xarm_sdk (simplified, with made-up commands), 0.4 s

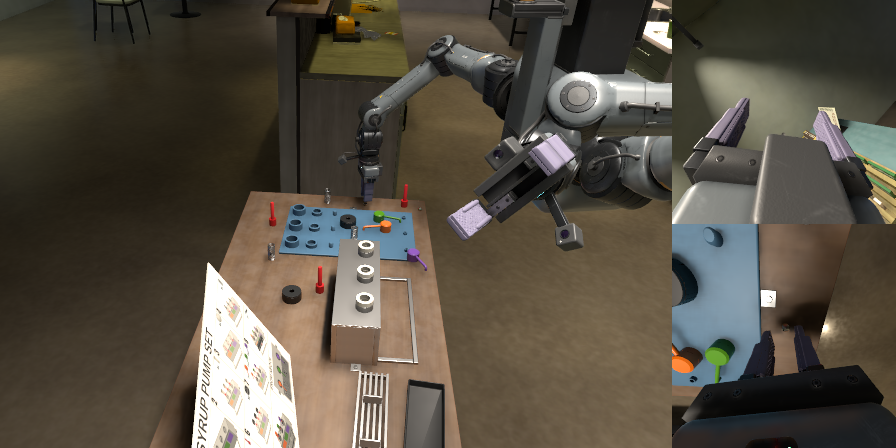R 289 -604 825, 0 0 -100, 5 -100 0, 30. L 434 585 1490, 64 74 22, 55 -25 -80, 94. Base. Camera 671 1030 1748, -14 -84 -53, -99 15 3
right.set_servo_cartesian([289.0, -604.5, 825.1, 179.9, 0.1, 2.9])
right.set_gripper_position(272)
left.set_servo_cartesian([433.8, 584.6, 1490.0, -74.6, -34.4, -49.9])
left.set_gripper_position(850)
base.move(0.0, 0.0, 0.0)

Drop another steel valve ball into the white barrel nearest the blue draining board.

right.set_servo_cartesian([291.0, -606.2, 813.8, 179.9, 0.0, 2.9])
left.set_servo_cartesian([433.7, 584.5, 1489.9, -74.6, -34.4, -49.9])
base.move(0.0, -0.1, 0.0)
